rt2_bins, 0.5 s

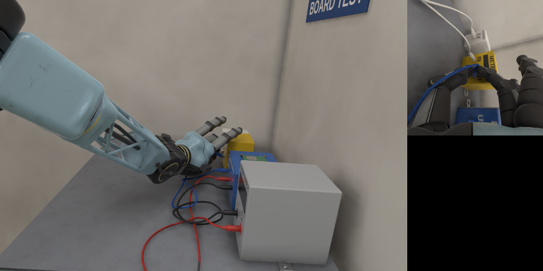R 941 -42 62, 88 43 -21, 33 -24 91, 2, tips 0 -15 175, 30 95 177, 0 11 178, -30 95 177. Camera 413 -744 378, 55 79 -29, 83 -55 7

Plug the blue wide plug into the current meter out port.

0 130 127 127 128 128 128 255 128 128 128 128 128 128 128 128 128 128 128 128
